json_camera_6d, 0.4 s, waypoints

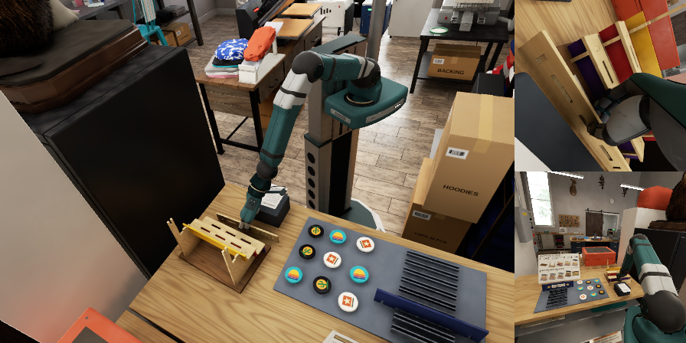R -41 199 1154, -19 61 77, -43 65 -62, 3, tips 15 39 123, 23 57 124, 6 57 124. Base. Camera 1845, -13 -72 -68
{"arm": {"position": [-0.041, 0.199, 1.154], "rotation": [0.882, 0.451, -0.137, -0.431, 0.653, -0.622], "gripper": 0.003, "thumb": [0.015, 0.039, 0.123], "index": [0.023, 0.057, 0.124], "middle": [0.006, 0.057, 0.124]}, "base": [0.000, 0.000, 0.000]}

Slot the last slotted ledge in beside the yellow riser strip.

{"arm": {"position": [-0.041, 0.196, 1.151], "rotation": [0.882, 0.452, -0.137, -0.432, 0.653, -0.622], "gripper": 0.000, "thumb": [0.018, 0.067, 0.109], "index": [0.021, 0.043, 0.118], "middle": [0.005, 0.044, 0.117]}, "base": [0.000, 0.000, 0.000]}
